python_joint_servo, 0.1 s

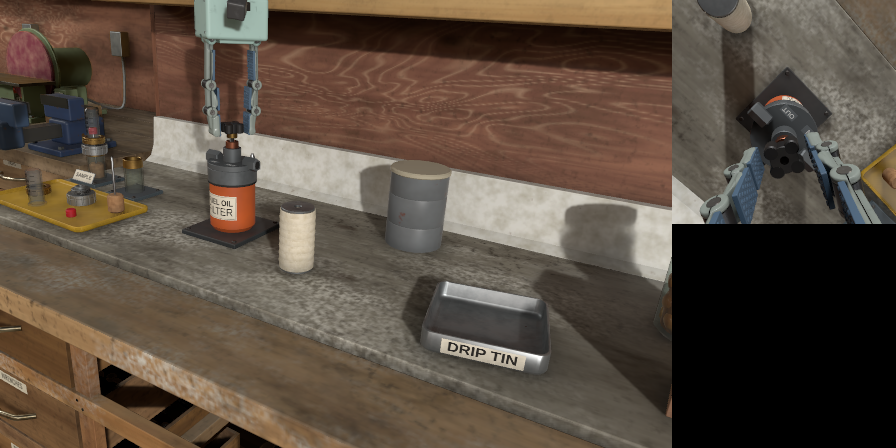R joints -42 49 -18 60 15 73 120, 559 348 185, 0 0 -100, -100 7 0, 44. Torso joints 411. Base. Camera 197 -452 342, 55 76 -35, 82 -57 6
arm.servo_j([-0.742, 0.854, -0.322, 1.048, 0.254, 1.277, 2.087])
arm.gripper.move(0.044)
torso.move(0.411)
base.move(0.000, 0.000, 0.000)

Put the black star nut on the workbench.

arm.servo_j([-0.735, 0.852, -0.308, 1.047, 0.243, 1.277, 2.025])
arm.gripper.move(0.008)
